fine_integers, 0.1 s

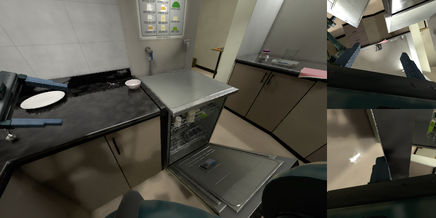R 114 -510 538, 80 -10 -59, 60 14 79, 0. L 406 184 1067, 25 -87 -44, 87 0 49, 92. Base. Head -14 37. Camera 114 -21 1224, 78 -19 -60, -24 -97 0
11434,-50968,53825,15466,16819,6721,0,40581,18389,106662,16506,12173,-4518,9225,0,0,0,-2445,6449

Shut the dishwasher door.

14988,-50009,58221,15116,16557,7547,364,40559,18428,106670,16503,12167,-4520,9225,11,0,0,-2424,6446
